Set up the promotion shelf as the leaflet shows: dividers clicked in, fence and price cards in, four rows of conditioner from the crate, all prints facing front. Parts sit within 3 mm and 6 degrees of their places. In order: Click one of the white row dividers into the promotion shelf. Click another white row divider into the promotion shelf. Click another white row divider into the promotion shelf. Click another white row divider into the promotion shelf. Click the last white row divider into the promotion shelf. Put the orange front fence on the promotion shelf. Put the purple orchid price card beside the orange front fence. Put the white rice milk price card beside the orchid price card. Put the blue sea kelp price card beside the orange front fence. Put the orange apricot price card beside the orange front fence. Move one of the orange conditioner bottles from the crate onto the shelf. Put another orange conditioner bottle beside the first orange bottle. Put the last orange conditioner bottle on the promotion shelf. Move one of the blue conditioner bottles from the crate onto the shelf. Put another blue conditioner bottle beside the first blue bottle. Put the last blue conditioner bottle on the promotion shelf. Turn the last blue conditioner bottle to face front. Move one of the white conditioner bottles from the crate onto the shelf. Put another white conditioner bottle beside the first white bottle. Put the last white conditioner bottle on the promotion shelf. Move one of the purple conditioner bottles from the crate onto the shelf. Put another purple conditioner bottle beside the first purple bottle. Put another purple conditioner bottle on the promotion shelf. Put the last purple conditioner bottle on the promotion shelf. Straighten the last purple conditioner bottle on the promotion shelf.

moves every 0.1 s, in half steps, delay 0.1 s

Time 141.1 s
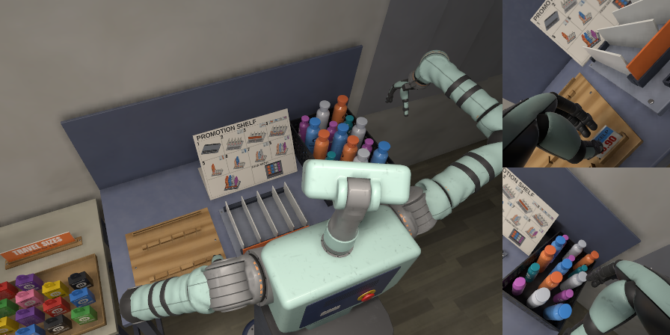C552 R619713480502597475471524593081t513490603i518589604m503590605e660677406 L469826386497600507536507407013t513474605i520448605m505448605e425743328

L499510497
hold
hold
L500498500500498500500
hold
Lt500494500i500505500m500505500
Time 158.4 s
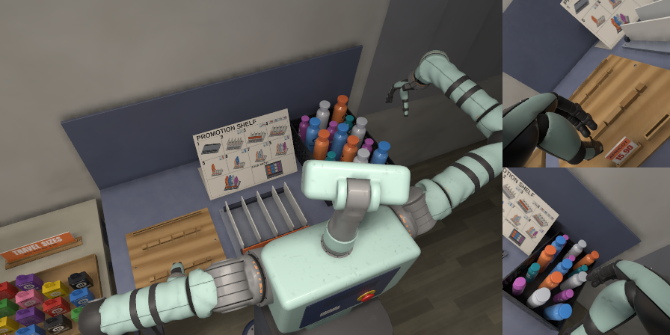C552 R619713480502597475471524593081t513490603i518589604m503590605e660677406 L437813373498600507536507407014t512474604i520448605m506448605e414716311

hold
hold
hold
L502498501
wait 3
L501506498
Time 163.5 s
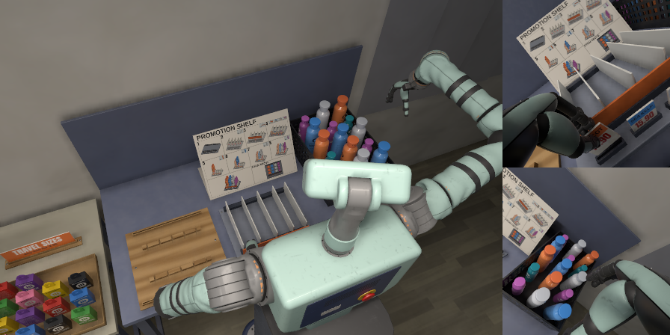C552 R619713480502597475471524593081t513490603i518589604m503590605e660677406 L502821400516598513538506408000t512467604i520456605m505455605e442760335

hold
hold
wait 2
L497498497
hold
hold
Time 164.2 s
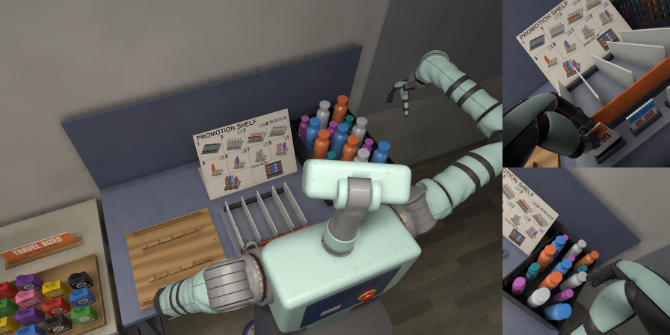C552 R619713480502597475471524593081t513490603i518589604m503590605e660677406 L502821399516598513538506408000t512467604i520456605m505455605e442760335

hold
L498498499502496501500
L498500499501492503500
L501502498501490503500
L501504498502490501500
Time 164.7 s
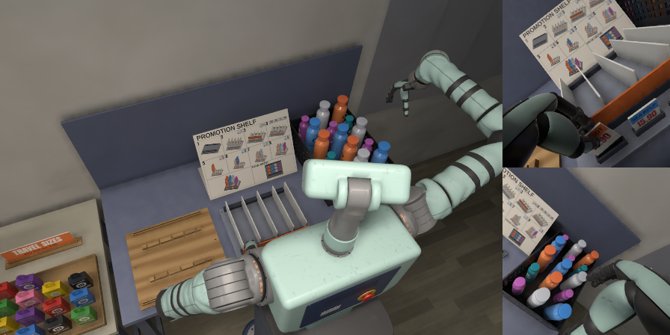C552 R619713480502597475471524593081t513490603i518589604m503590605e660677406 L502822400515598514541507409000t512467604i520456605m505455605e443761335

L498504499
L497504501
L497504501
L498504499
L498504499
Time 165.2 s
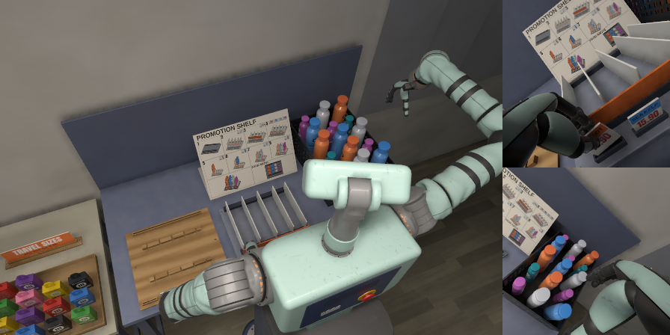C552 R619713480502597475471524593081t513490603i518589604m503590605e660677406 L502824400514598516545508411000t512467604i520456605m505455605e445762334

L497504497
hold
hold
hold
L495500496501498498500
L493502496i499503499
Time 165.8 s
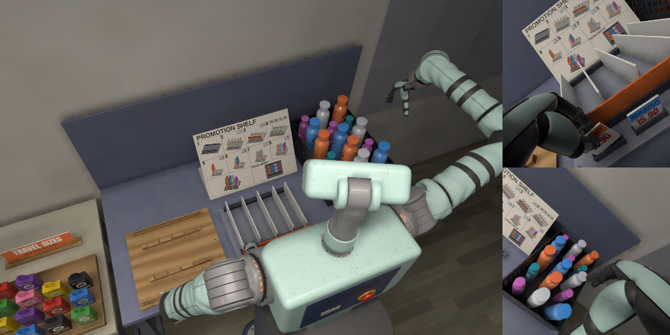C552 R619713480502597475471524593081t513490603i518589604m503590605e660677406 L501825400514598516545508411000t512467604i520456605m505455605e445763334

L497502497498498506500
L504502499496498513500e517510512
L508502502493500517500
L508504502492500518500
L506504500494500517500
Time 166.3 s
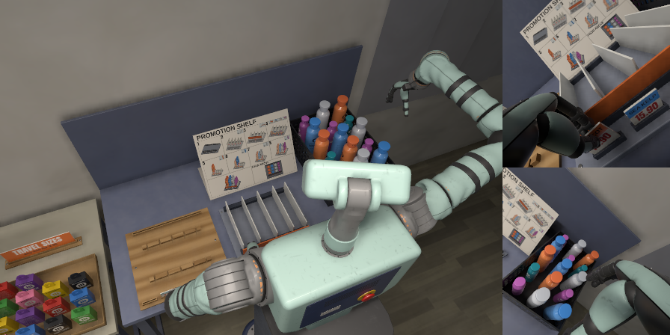C552 R619713480502597475471524593081t513490603i518589604m503590605e660677406 L502826400504599512545509411000t512467604i520456606m505455605e448764335

L506504500496500513500
hold
hold
hold
Lt500496499i500502499m500502499
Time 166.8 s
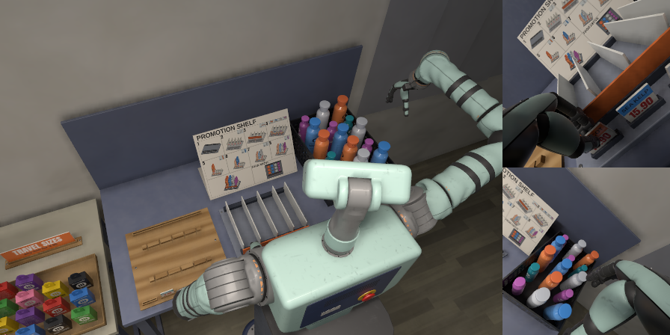C552 R619713480502597475471524593081t513490603i518589604m503590605e660677406 L503827400496600509545510411000t512467604i520456606m505455605e453767336

Lt499500500i500501500m500501500
Lt500501500i500499500m500499500
Lt500502500i500498500m500498500
Lt500502500i500497500m500497500
Lt500503500i500496500m500497500
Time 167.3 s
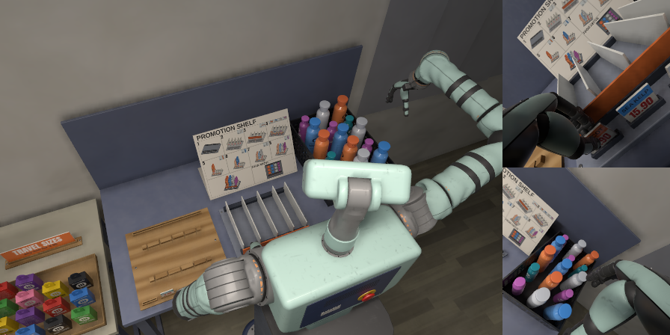C552 R619713480502597475471524593081t513490603i518589604m503590605e660677406 L503827400496600509545510411003t512469605i520454606m506453605e453767336

Lt501504500i500494500m500496500
Lm500496500
hold
hold
L499492497
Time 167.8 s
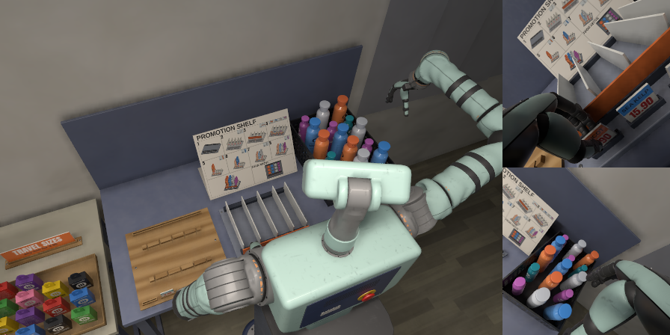C552 R619713480502597475471524593081t513490603i518589604m503590605e660677406 L503827400496600509545510411012t513473604i520448606m506448605e453767336

L499482497
L499464497
L499444497e493496496
L496434499501500498500e489494496
L494434498502500494500e486494491
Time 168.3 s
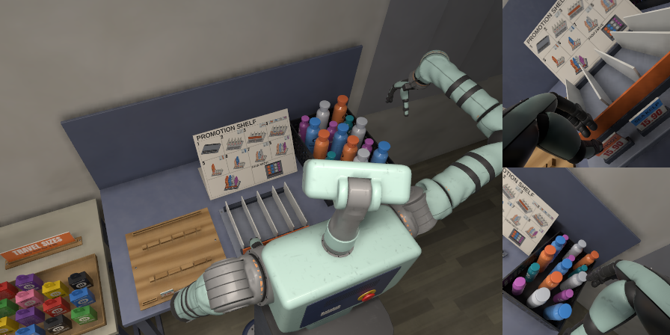C552 R619713480502597475471524593081t513490603i518589604m503590605e660677406 L502818400497600509545510411013t513473604i520448606m506448605e452766335

L488436498504498487500e475488486
L480436498508498475500e454474481
L472430497512498462500e435458475
L465420497517496453500e421442466
L463416497518496451500e422432462
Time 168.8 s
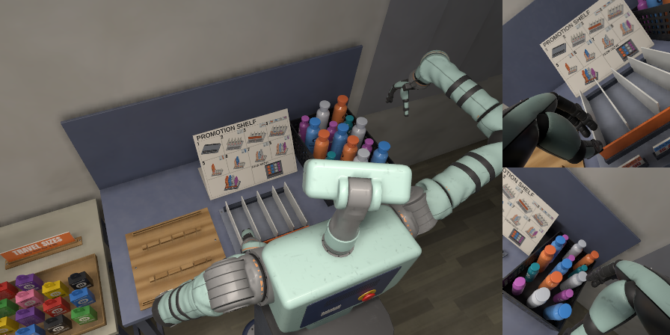C552 R619713480502597475471524593081t513490603i518589604m503590605e660677406 L498799400520597517548505412013t513473604i520448606m506448605e441760330

L468422496517496455500e433430461
L476438496514496464500
L484458497510498476500
L490476497506500487500
L496488499502500494500
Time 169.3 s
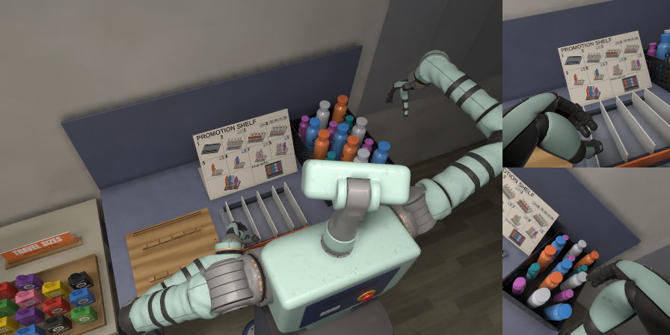C552 R619713480502597475471524593081t513490603i518589604m503590605e660677406 L492783400549582529551500414013t513473604i520448606m506448605e425744321

hold
hold
hold
B499498503
B497491513
B494481527
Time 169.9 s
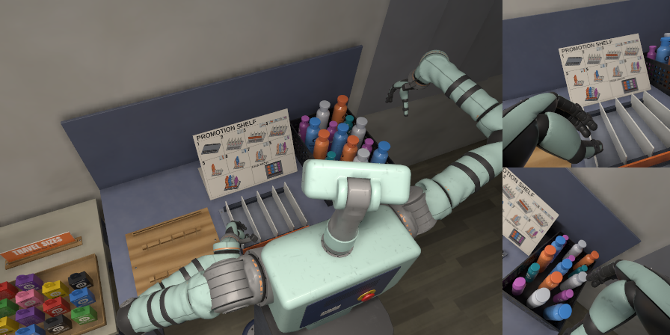C552 R619713480502597475471524593081t513490603i518589604m503590605e660677406 L492782400550582529551499414013t513473604i520448606m506448605e425743320

B491472540
B488465551
B486459561
B486454567
B485451571
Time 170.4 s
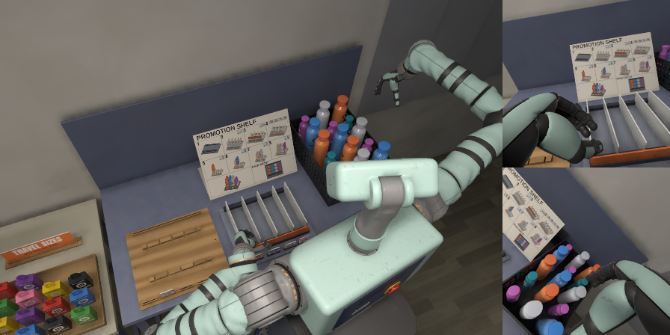C552 R612712492506597476456524587081t513490603i518589604m503590605e666677426 L501782392544582537565499424013t513473604i520448606m506448605e448743302

B485451571
B486452569
B487456564
B488462556
B490469545
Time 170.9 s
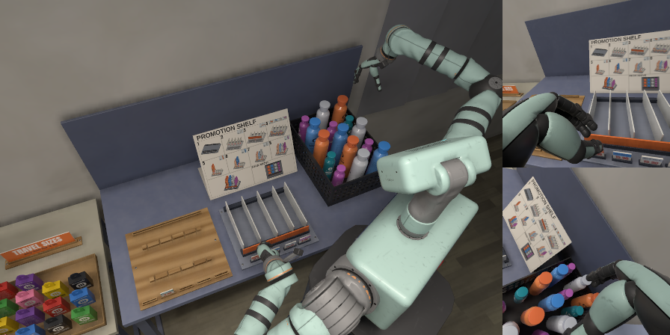C552 R598713510512597478435524572081t513490603i518589604m503590605e666677460 L517782384533582547583499444013t513473604i520448606m506448605e489743283

B492478533
B495488519
hold
hold
hold
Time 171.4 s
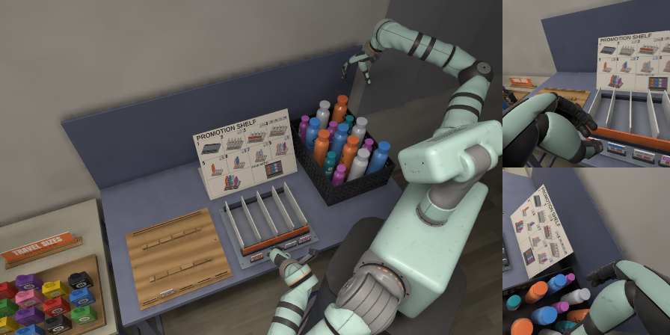C552 R591713515514597480427524564081t513490603i518589604m503590605e664677473 L524782382527582551588499453013t513473604i520448606m506448605e507743277

hold
hold
hold
hold
hold
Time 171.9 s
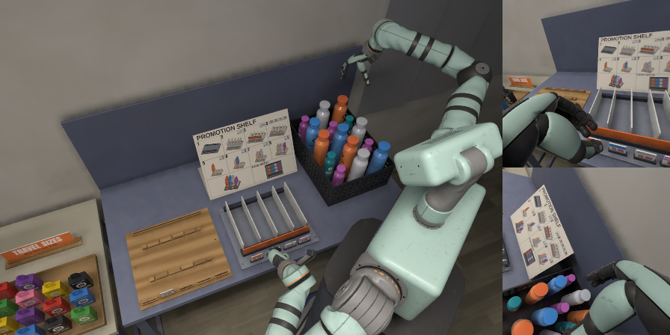C552 R590713515514597480428524564081t513490603i518589604m503590605e664677473 L523782381528582551588499453013t513473604i520448606m506448605e507743278

hold
hold
hold
Ri501500500
Ri502500500m501500500
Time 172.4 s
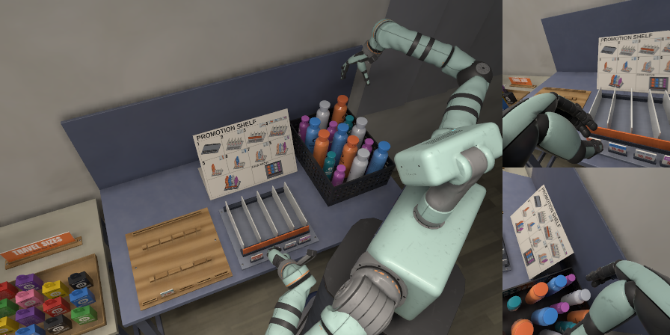C552 R590713515514597480428524564081t513490603i518589604m503590605e664677473 L523782381528582551588499453013t513473604i520448606m506448605e507743278

Rm502500500
hold
hold
hold
hold
R503504505t500501500i500496501m500498500
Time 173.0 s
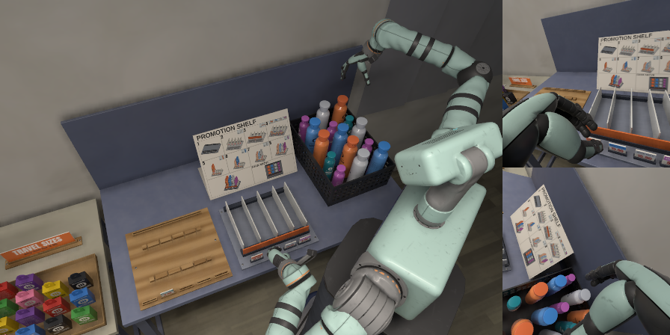C552 R590713515514597480428524564081t513490603i520589604m505590605e664677473 L523782381528582551588499453013t513473604i520448606m506448605e507743278

R504514514502502501500t500507501i500490501m500493500
R506530527503504503500t500511501i500486501m500488500
R510546541505504504500t500514501i500488500m500488500
R512564554509506505500t500506500i500496500m500489500
R512576567511508506500t500505500i500497500m500495500
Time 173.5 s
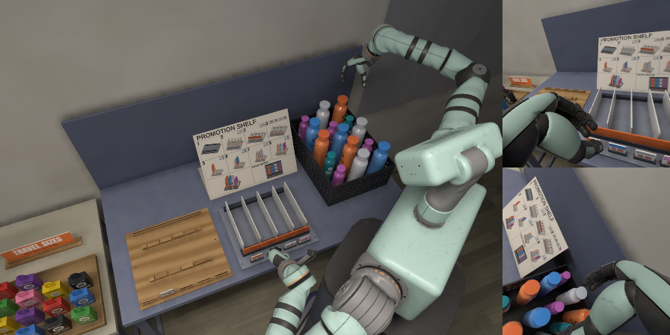C552 R592722523512598482429521567062t513502605i520574605m505578605e664679474 L523782381528582551588499453013t513473604i520448606m506448605e507743278

R516582574511508506500m500499500
R515586576511508506500t500510500i500494500m500497500
R515586576511508506500t500503500i501500500m500499500
R515586576513508506500t500510500i500497500m500494500
R516586574513510504500t500497500i500502500m501500500
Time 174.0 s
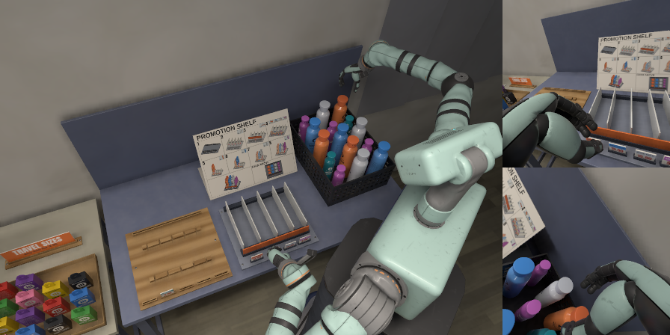C552 R595746545505599489433512574051t513509605i520571606m505573605e660692479 L523782381528582551588499453013t513473604i520448606m506448605e507743278

R516584574513510504500m500501500
R514576568511508504500m500502500
R511566558511508504500
R507548544510508503500
R505532529508506502500
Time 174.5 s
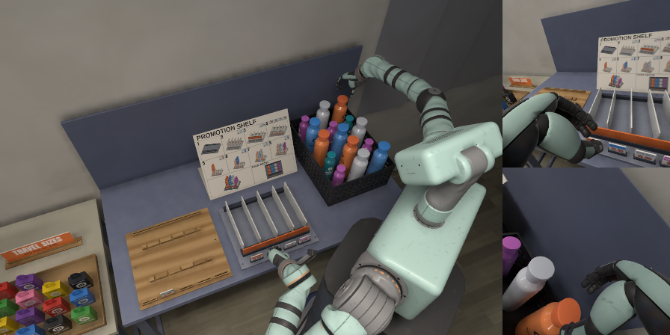C552 R599768564501600497439502579054t513506605i520573606m505573605e647710483 L523782382528582551588499453013t513473604i520448606m506448605e507743278

R504514514
R501502503503502499500
hold
hold
hold
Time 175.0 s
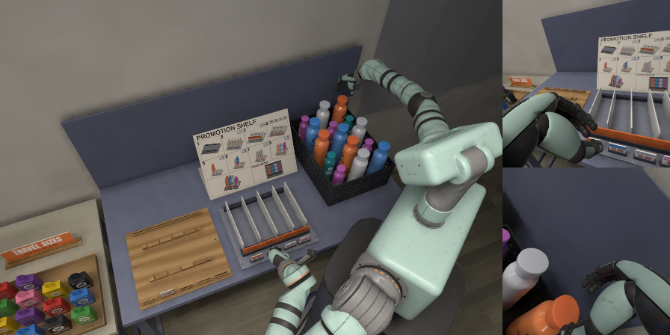C552 R600772567500600500441500581054t513506605i520573606m505573605e642715483 L523782381528582551588499453013t513473604i520448606m506448605e507743278

R500504500
R500512500
R503522499
R501532498
R501530498
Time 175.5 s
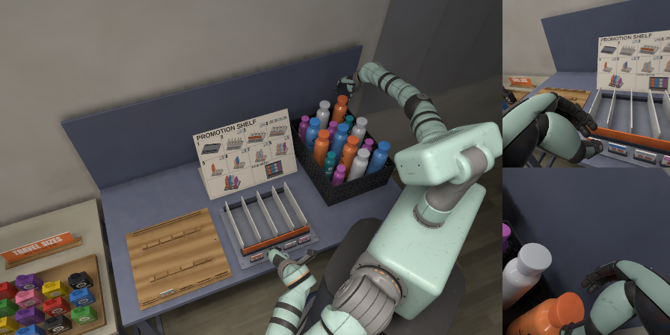C552 R600777568500600500441500581054t513506605i520573606m505573605e639717483 L523782382528582551588499453013t513473604i520448606m506448605e507743278

R501522496
R501510496
hold
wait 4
R501494498
hold
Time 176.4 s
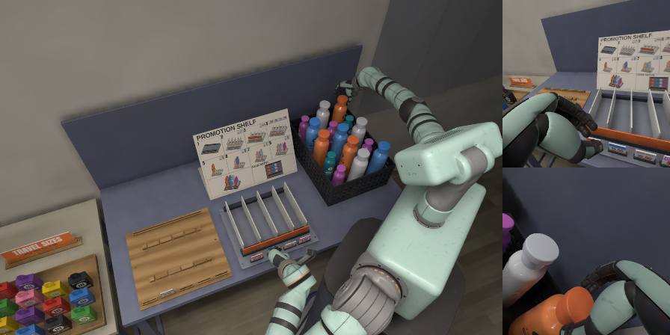C552 R600781568500600500441500581054t513506605i520573606m505573605e636720483 L523782381528582551588499453013t513473604i520448606m506448605e507743278

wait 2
Rt500505500i500496500m500495500
hold
Ri500496500m500495500
Rt500504500i500496500m500495500
Rt500504500i500495500m500495500
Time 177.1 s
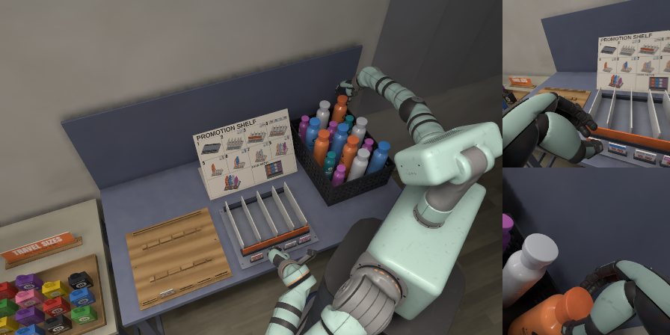C552 R600781568500600500441500581045t513510605i520569606m505568605e636720483 L523782381528582551588499453013t513473604i520448606m506448605e507743278

Rt500504500i500495500m500495500
Rt500499500i500495500m500500499
Rt500501500i500499500m500499500
Rt500509499i500496499m500496499
Rt501518497i499493498m500491498
Rt501522495i499490498m500489497
hold
R499488497t501521495i499489498m500488497
R499476497502502501500
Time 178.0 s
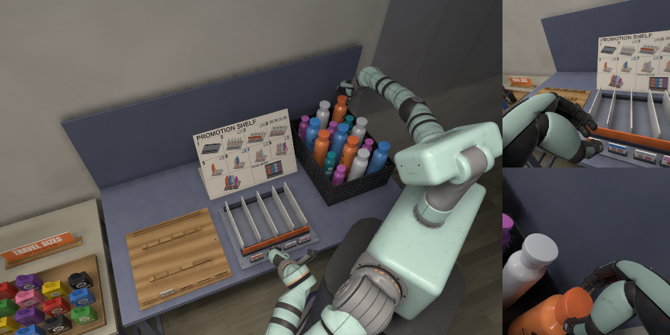C552 R600781568500600500441500581038t513514604i520564605m505565605e636720483 L523782381528582551588499453013t513473604i520448606m506448605e507743278

R501452496t502520496
R502426494500502500500
R500398494500504500500
R499380496499504502500e526438504
R499376496499504502500e518436504
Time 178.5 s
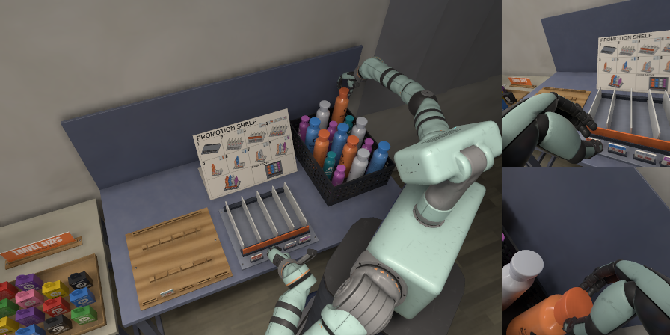C552 R600767568500600500443500582038t513513604i520564605m506564605e643712483 L523782382528582551588499453013t513473604i520448606m506448605e507743278

R499376496500506500500
R499376496500506500500
R499378496500504500500
R495390490500504500500
R485408481500506500500
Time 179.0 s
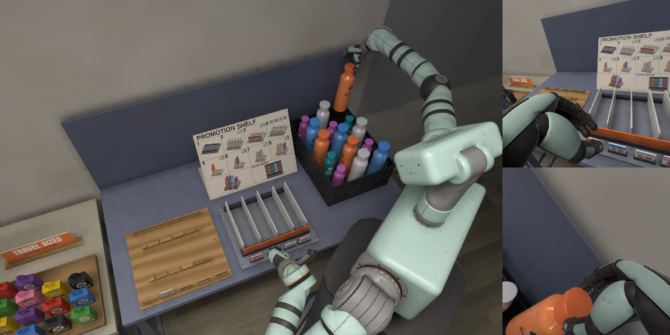C552 R599734568500600500447500585038t513513604i520563605m506564605e646696484 L523782382528582551588499453013t513473604i520448606m506448605e507743278

R473432468500506500500
R460460454500506500500
R444480438
R431488427499504502500
R421492418499506502500
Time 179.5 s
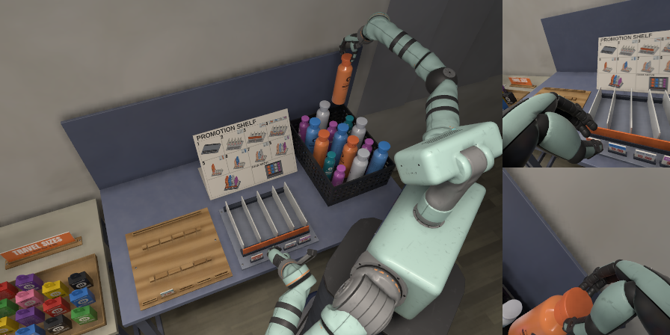C552 R590720559501600501452500588038t513513604i520563605m506564605e648690483 L523782382528582551588499453013t513473604i520448606m506448605e507743278

R417494412
R415494412497504501500
R414494409497506501500
R414494409500506500500
R415494412500504500500
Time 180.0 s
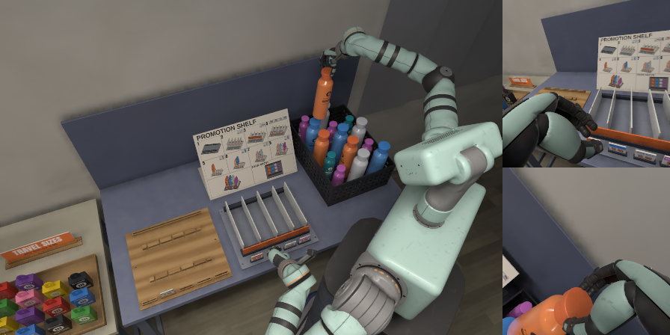C552 R567720536500600500457500590038t513513604i520563605m506564605e644689484 L523782382528582551588499453013t513473604i520448606m506448605e507743278

R415492412499504502500
R416492410498504499500
R416494410498506499500
R415494412
R415492412499504502500
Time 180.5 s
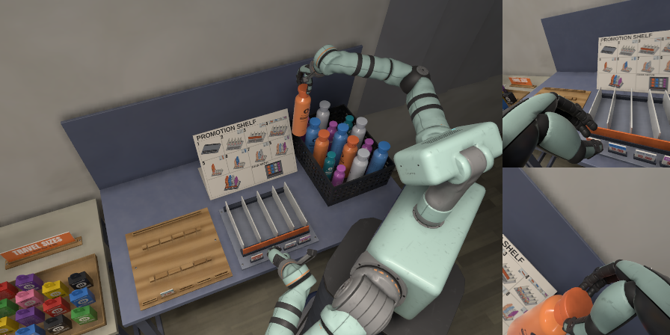C552 R543720512500600500461500592038t513513604i520563605m506564605e626691486 L523782382528582551588499453013t513473604i520448606m506448605e507743278

R416494410500506500500
R417498412500506500500
R417506412499504502500
R419522413499504502500
R419542413500506500500
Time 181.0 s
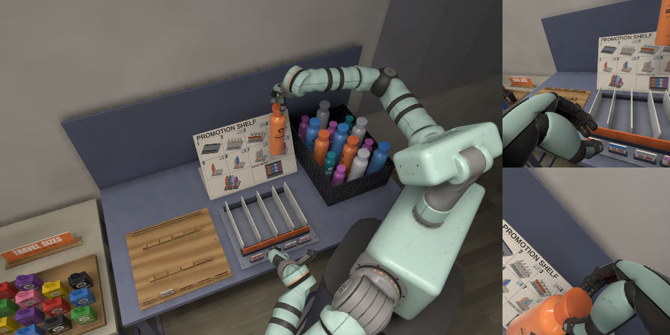C552 R522721490500600500466500594038t513513604i520563605m506564605e600689481 L523782381528582551588499453013t513473604i520448606m506448605e507743278

R419562413500506500500
R417580412499504502500
R422590416501504503500
R430592423501504503500
R439584434499504502500
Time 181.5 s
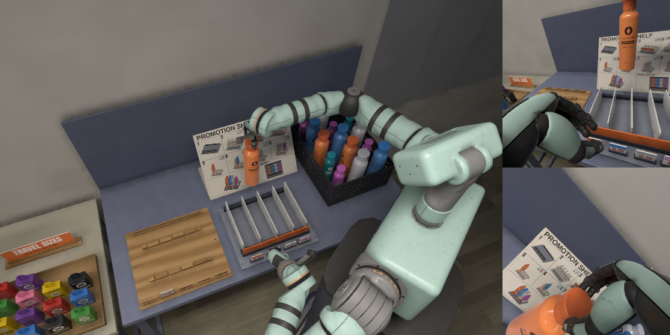C552 R498738466501600500471500596038t513513604i520563605m506564605e574697465 L523782381528582551588499453013t513473604i520448606m506448605e507743278

R452570447499504502500
R470550463
R483528480
R494512492
R501502498t500521495
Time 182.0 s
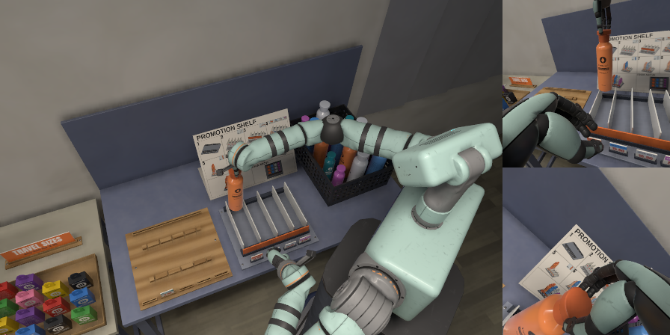C552 R483759450501600500474500596038t514513604i520563605m506564605e561707448 L523782381528582551588499453013t513473604i520448606m506448605e507743278

hold
hold
hold
hold
hold
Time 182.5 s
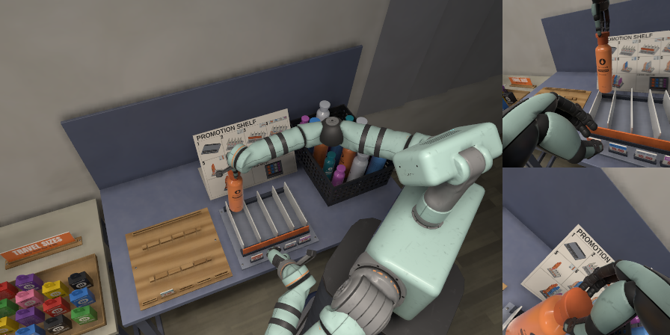C552 R482760450500600500474500596038t513513604i520563605m506564605e561708447 L523782381528582551588499453013t513473604i520448606m506448605e507743278

R508494502500502500500
hold
hold
hold
R504496499
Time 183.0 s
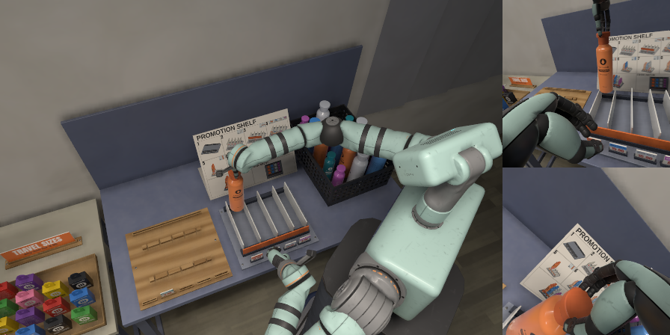C552 R483760450501600500474500597038t513513604i520563605m506564605e561708447 L523782381528582551588499453013t513473604i520448606m506448605e507743278

R504502499
R504514499
R504528501499502502500
R504540501
R506548502500502500500
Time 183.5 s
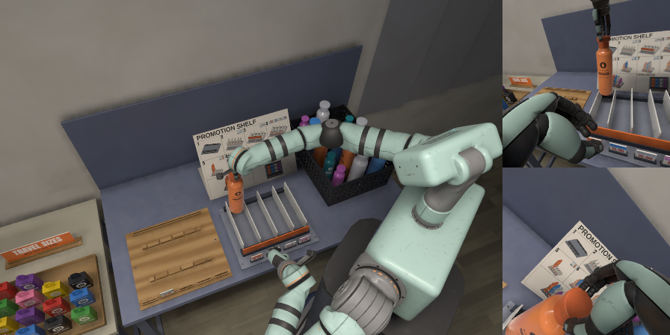C552 R483765450500600500475500597038t513513604i520563605m506564605e561710446 L523782381528582551588499453013t513473604i520448606m506448605e507743278

R504546501
R504540499t502521495m499488496
R504528499
R504518499
R504508499
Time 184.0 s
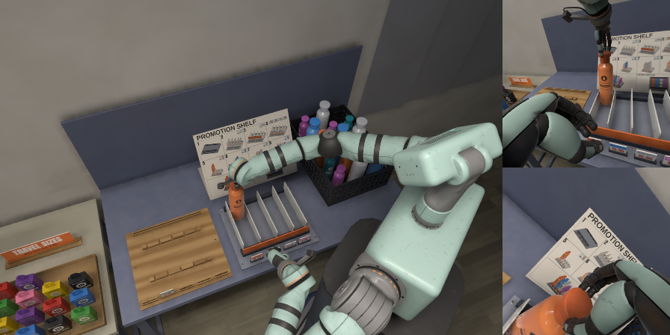C552 R483778450500600500476500597038t513513604i520563605m505564605e561717442 L523782381528582551588499453013t513473604i520448606m506448605e507743278

R504502499
hold
R504498501
hold
hold
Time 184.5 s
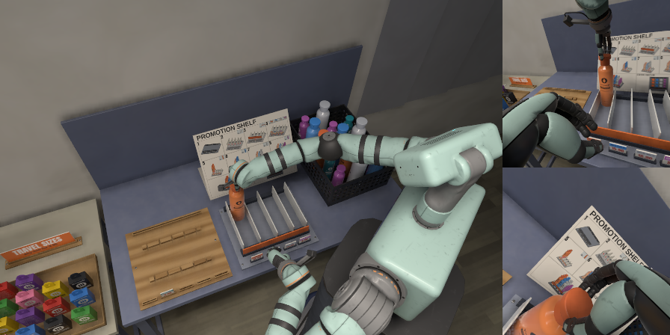C552 R483779450500600500476500597038t513513604i520563605m505563605e561718442 L523782381528582551588499453013t513473604i520448606m506448605e507743278

R504500501t501516497i499493499m500492497
Rt500506500i500498500m500497500
Rt500499500i500501500m500501500
Rt500499500i500502500m500501500
Rt500499500i500502500m500502500
Rt500498500i500503500m500503500
Rt500496500i500505500m500506500
Rt500494500i500507500m500507500
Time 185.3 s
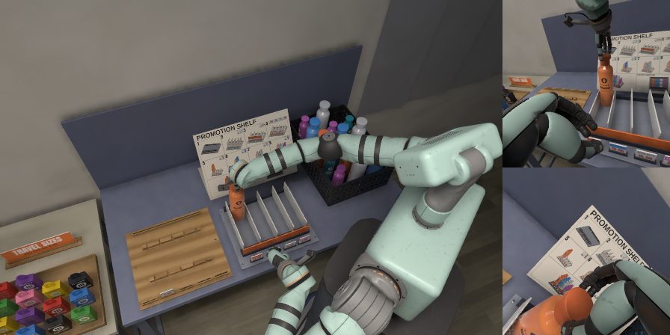C552 R483780450500600500476500597044t513509604i520566605m505566605e561718441 L523782381528582551588499453013t513473604i520448606m506448605e507743278

Rt500496500
Rt500499500m501503500
hold
R503486499
R504474499
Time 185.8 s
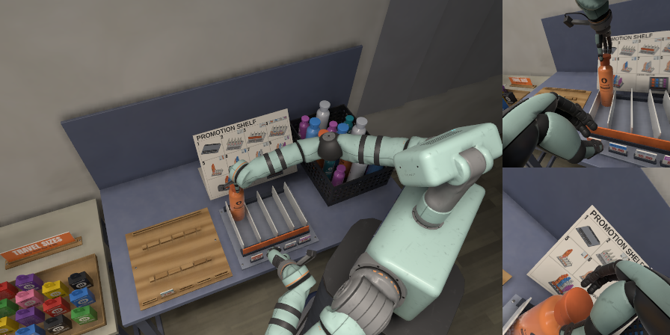C552 R483780450500600500476500597054t513505604i520572605m505572605e561718441 L523782381528582551588499453013t513473604i520448606m506448605e507743278

R504462501
R506458502
R519470506500502500500e510482526
R535484515
R555492526500504500500
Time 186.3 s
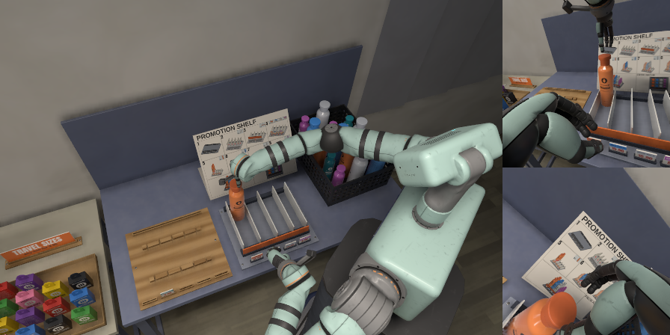C552 R485772451500600500476500597054t513506604i520572605m506572605e562714446 L523782381528581551588499453013t513473604i520448606m506448605e507743278

R573496534500506500500
R593498543500506500500
R608498550498508499500
R612498551499510497500
R614498551499510497500
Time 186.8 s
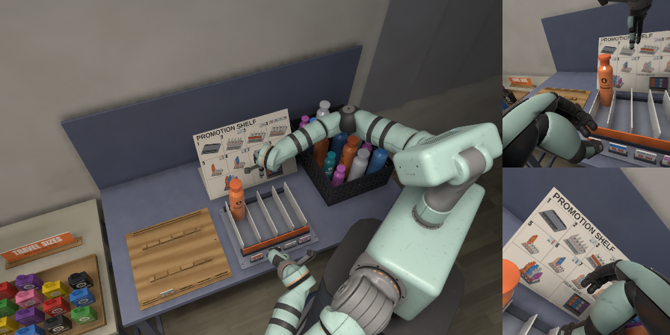C552 R508771463499600500482499598054t513506604i520572605m506572605e579714467 L523782381528582551588499453013t513473604i520448606m506448605e507743278

R614498551499510497500
R612500551499512497500
R612500551501512498500
R614498551501510498500
R614498551499510497500
